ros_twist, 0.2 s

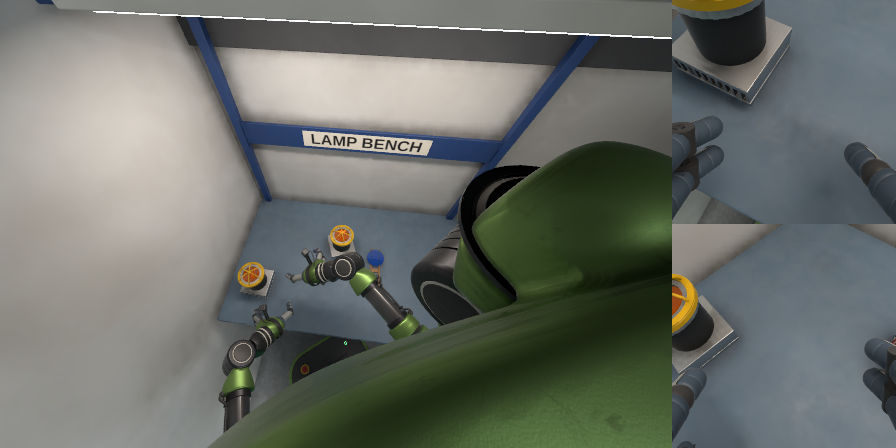R 415 -82 183, 67 15 -72, 21 -98 0, 112, tips 0 -65 145, 12 64 147, -12 64 147. L 351 80 81, 64 -18 -75, -28 -96 0, 86, tips 0 52 146, 12 -51 146, -12 -51 147. Base. Camera 90 -34 953, 46 -26 -85, -49 -87 0

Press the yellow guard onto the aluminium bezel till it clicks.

finished: true
